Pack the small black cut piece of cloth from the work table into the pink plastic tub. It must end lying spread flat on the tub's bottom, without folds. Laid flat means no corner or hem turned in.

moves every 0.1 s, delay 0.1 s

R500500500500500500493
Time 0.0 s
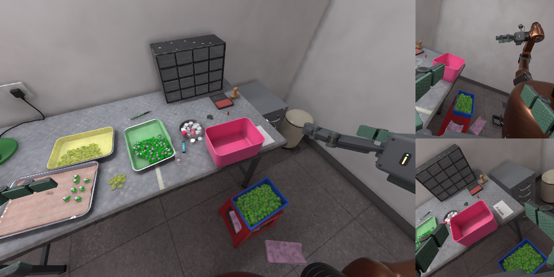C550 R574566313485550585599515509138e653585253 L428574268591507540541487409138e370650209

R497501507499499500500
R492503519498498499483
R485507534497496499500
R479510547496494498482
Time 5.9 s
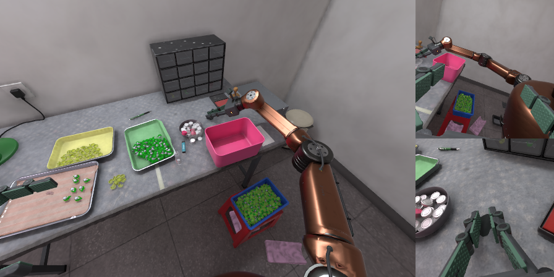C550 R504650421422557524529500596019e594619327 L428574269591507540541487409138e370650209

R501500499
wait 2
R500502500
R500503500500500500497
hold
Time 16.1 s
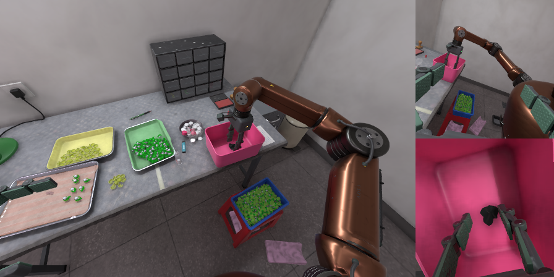C550 R531644364496600498462501592054e607589318 L428574268591507540540487409138e370650209

R500500500
hold
R500500501500500500460
R501501502500500500460
R501501503500500500460
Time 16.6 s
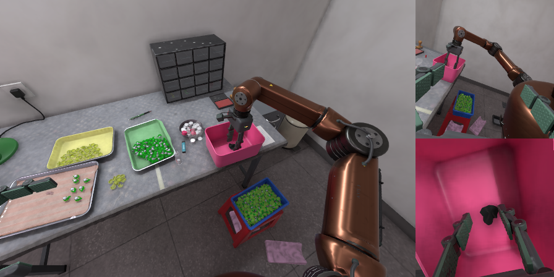C550 R531644364496600498462501592054e606589319 L428574268591507540541487409138e370650209

R501501504500500500460
R501501505500500500460
R501502505
R501503504
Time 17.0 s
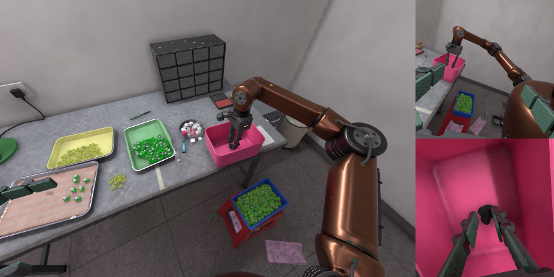C550 R531645365496600497462501592024e606589319 L428574268591507540541487409138e370650209

R500504501
R500505500
R500506499
R500506500
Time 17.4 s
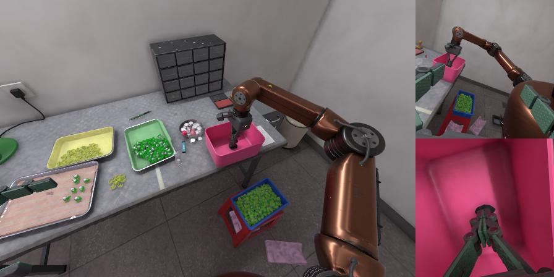C550 R531646366496600497462501592000e605590319 L428574268591507540541487409138e370650209

R500506500
R500505500
R500506499
R500506499
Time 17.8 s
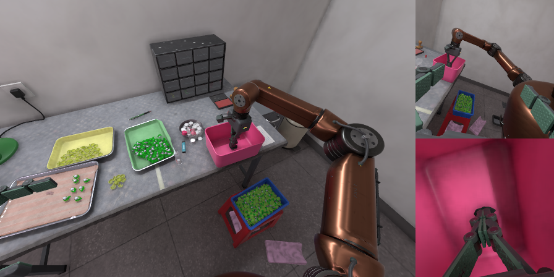C550 R531649366496600497462501592000e605591319 L428574268591507540541487409138e370650209

R500506500
R501506500
R500500500
hold
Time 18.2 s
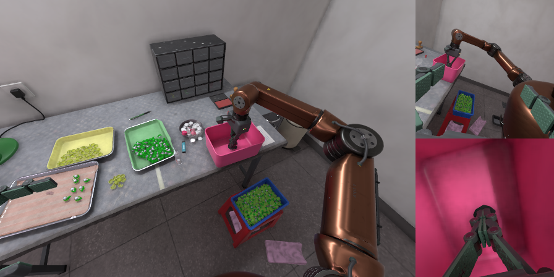C550 R531650366496600498462501592000e606591320 L428574268591507540541487409138e370650209

hold
hold
hold
hold
R501500500500500500511
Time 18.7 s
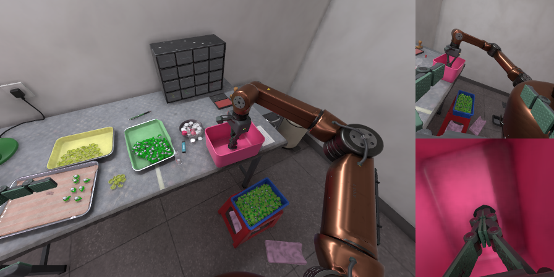C550 R531650366496600498462501592000e606591320 L428574268591507540540487409138e370650209

hold
hold
R500500500
R500501500500500500510
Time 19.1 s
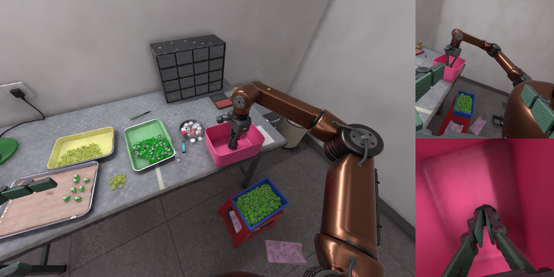C550 R531650366496600498462501592010e606591320 L428574268591507540541487409138e370650209

hold
hold
hold
R501501499500500500511
